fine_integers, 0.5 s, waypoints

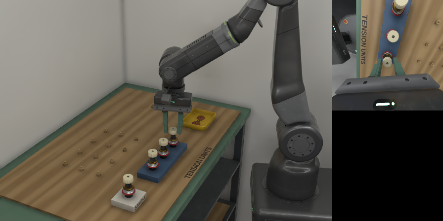R 427 -70 91, 0 0 -100, 100 -3 0, 32. Camera 285 1140 780, 12 -88 -46, -99 -14 0
42691,-6971,9103,-22488,-21919,0,3231

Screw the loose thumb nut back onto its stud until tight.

42568,-6972,9183,-6347,-30755,1,3231
